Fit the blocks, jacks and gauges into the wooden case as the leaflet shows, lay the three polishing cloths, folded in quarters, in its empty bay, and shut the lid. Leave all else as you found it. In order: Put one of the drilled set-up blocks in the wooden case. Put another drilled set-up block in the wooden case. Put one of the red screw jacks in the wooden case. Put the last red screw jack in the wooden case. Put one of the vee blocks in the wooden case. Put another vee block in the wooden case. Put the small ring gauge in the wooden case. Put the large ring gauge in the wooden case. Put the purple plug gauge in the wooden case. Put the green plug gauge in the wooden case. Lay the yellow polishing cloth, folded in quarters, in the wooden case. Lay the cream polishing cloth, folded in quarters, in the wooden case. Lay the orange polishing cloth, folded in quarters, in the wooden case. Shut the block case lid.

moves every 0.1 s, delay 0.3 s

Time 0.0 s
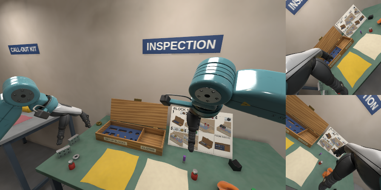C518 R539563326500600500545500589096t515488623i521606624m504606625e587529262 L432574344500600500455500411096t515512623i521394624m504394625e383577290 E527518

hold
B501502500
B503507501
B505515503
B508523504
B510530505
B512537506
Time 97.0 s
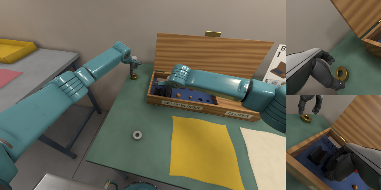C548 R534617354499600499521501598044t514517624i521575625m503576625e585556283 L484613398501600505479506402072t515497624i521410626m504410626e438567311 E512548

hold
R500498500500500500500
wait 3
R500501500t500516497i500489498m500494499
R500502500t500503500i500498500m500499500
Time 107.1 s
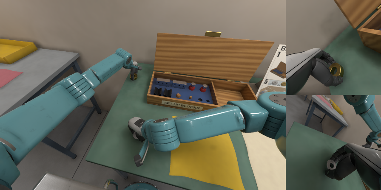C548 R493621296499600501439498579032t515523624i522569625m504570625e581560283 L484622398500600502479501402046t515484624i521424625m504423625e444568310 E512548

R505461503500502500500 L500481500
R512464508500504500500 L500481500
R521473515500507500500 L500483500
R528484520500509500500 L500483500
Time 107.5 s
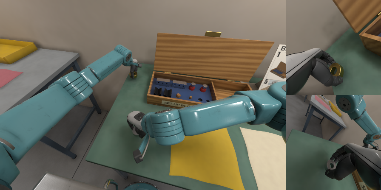C548 R493607296499600502439498579032t515523624i522569625m504570625e583551285 L484616398500600502479502402046t515484624i521424625m504423625e442566311 E512548

R532493523500511500500 L500482499
R533497524500511500500 L500482498t500481496i500511498
R534499524500511500500 L501483496
R534499524500511500500 L501484493
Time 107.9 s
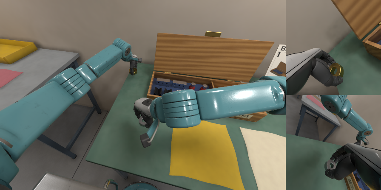C548 R503598303499600502448498586032t515522624i522569625m504570625e591545281 L484609398500600502479502402046t515484624i521424625m504423625e440564312 E512548

R534499524500512499500 L501485491
R533499524500512499500 L501487489499500500500
R533499524501511500500 L502489487
R533499524501511500500 L502492485e487501499
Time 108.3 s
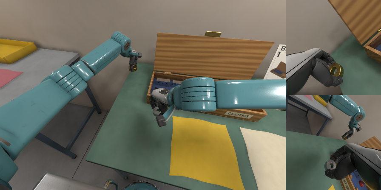C548 R517597313499600502463498593032t515522624i522569625m504570625e600545276 L485602396500600502479502402046t515484624i521424625m504423625e437563312 E512548

R534499524500511500500 L502494484
R533499524500511500500 L502495484
R533498524500511500500 L502497483
R533499524500511499500 L502497483
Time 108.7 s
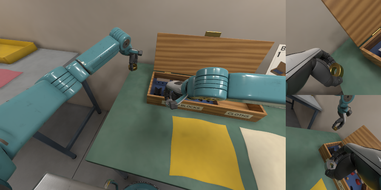C548 R531597324499600502479498598032t515522624i522569625m504570625e606545271 L485598390500600501479501402046t515484624i521424625m504423625e432564311 E512548

R534499524501512499500 L502498483
R533499524501512500500 L502498484t502480496
R533499523500511500500 L502498484
R533500523500511500500 L502498483
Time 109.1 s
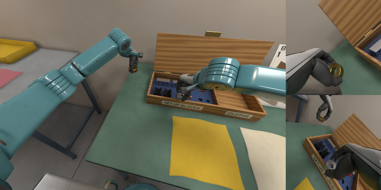C548 R546597334500600502495498600032t515522624i522569625m504570625e609544269 L486597383500600501479501402046t515484624i521424625m504423625e428566310 E512548

R528509520501509500500 L502497483
R519523514501507500500 L502497483
R510531507 L502498485
R504529503 L502498488
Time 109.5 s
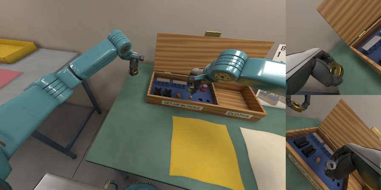C548 R560597344500600502512498599032t515522624i522569625m504570625e610545268 L487597376500600501479501402046t515484624i521424625m504423625e425568309 E512548

R501522500 L501498491
R500514499 L501498494
R499507500 L500499497
hold
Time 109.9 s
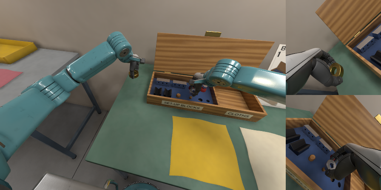C548 R564609347500600502516498599032t515522624i522569625m504570625e610551268 L488596370500600501479501402046t515484624i521424625m504423625e423570308 E512548

hold
hold
hold
hold
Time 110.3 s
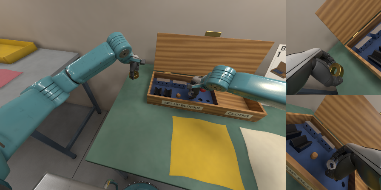C548 R564612347500600503516497599032t515522624i522569625m504570625e609552268 L488596369500600501479501402046t515484624i521424625m504423625e423570308 E512548

R501500499
R501502499
R500503500
R500504500
R500505500
R500505500
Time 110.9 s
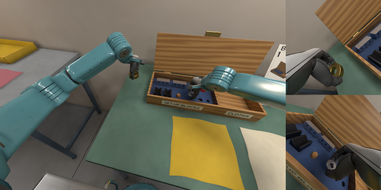C548 R564613347500600503516497599032t515522624i522569625m504570625e609552268 L488596369500600501479501402046t515484624i521424625m504423625e423570308 E512548

R500505500
R500505500
R500505499
R500504499
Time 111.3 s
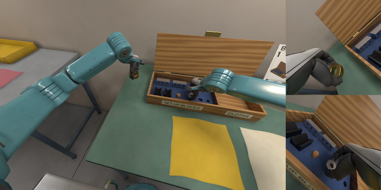C548 R564615347500600503516497599032t515522624i522569625m504569625e609554268 L488596369500600501479501402046t515484624i521424625m504423625e423570308 E512548

R500503500
R500502500
hold
hold
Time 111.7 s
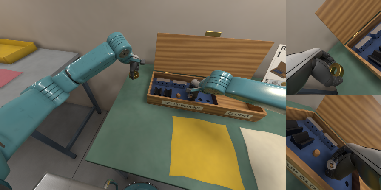C548 R564617347500600503516497599032t515522624i522569625m504569625e609554268 L488596369500600501479501402046t515484624i521424625m504423625e423570308 E512548

Rt501512497i499492498m500496499
Rt501500500i500499500m500499500
Rt500499500i500501500m500501500
Rt500499500i500502500m500502500
Rt500499500i500502500m500502500
Rt500498500i500502500m500503500
Rt500495500i500506500m500505500
Rt500496500
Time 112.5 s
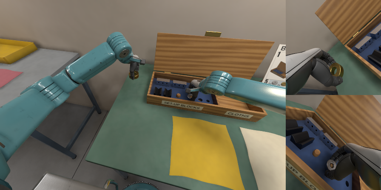C548 R564617347500600503516497599037t516520624i521572625m504572625e609555268 L488596369500600501479501402046t515484624i521424625m504423625e423570308 E512548

R500500500m500503500
hold
hold
hold
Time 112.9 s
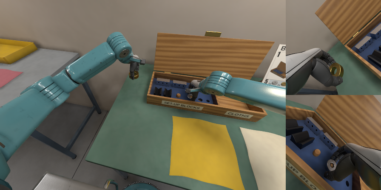C548 R564617347500600503516497599046t515516624i522577625m504577625e609555268 L488596369500600501479501402046t515484624i521424625m504423625e423570308 E512548

R500498500
R500496499t500501500
R500490499
R500483500
R500477500
R500473500
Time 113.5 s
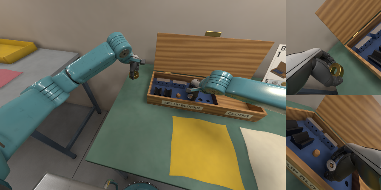C548 R564615347500600503516497599046t515517624i522577625m504577625e609554268 L488596369500600501479501402046t515484624i521424625m504423625e423570308 E512548

R500478500t500499500
R500489500
R500498500499500500500
hold
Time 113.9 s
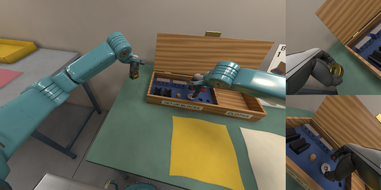C548 R564605347500600503516497599045t515517624i522577625m504577625e610549268 L488596369500600501479501402046t515484624i521424625m504423625e423570308 E512548

hold
R502495498t500505500i500495500m500495500 L503499498
R505490496 L507499497
R510484493500501500500t500505500i500495500m500495500 L512498496500501500500
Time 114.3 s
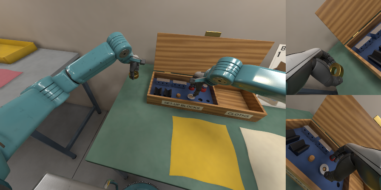C548 R564605347500600502516498599046t515516624i522577625m504577625e610549268 L488596369500600501479501402046t515484624i521424625m504423625e423570308 E512548

R515481490m500499500 L516498495
R525483487500503500500t500510498i499493499m500497499 L521498494501501500500
R534488484500506500500t499500500i500499500m500499500 L524498492e515497503
R539494483500507500500t500506499i500495499m500497499 L526498491500501500500
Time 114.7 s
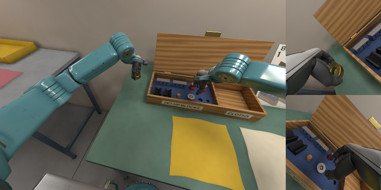C548 R568599344500600502517498598036t516521624i521572625m504572625e613546264 L492596368500600501478501402046t515484624i521424625m504423625e426570308 E512548

R540498483500507500500t500496501i500503500m500501500 L525499492500501500500
R540500484500508500500 L525499492500501500500
R541499484500508500500m500502501 L525499492500501500500
R541499484500508499500 L526498492500502500500
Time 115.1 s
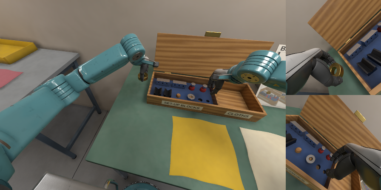C548 R583596337500600503526497596028t515526624i521568625m504570625e622544254 L503596365500600502476502403046t515484624i521424625m504423625e433570310 E512548

R541499484500507499500 L525498492
R540499484500507500500 L525498492
R540499484500508500500 L525499492500501500500
R540499484500508500500 L526499491
